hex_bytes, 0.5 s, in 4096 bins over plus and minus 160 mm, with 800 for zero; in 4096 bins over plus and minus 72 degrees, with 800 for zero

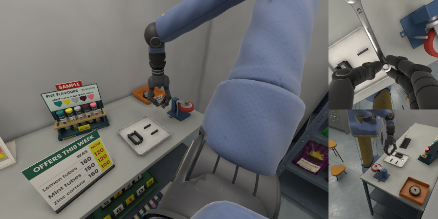R -26 414 669, 3 100 5, 99 -3 15, 7, tips 0 -13 174, 15 14 179, -15 18 179. Base. Head -62 34. Camera 581, 0 56 83, 100 0 0

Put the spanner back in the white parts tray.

6256ACA4F8107FE722FFF8008107F1800800800800800800800800800800800
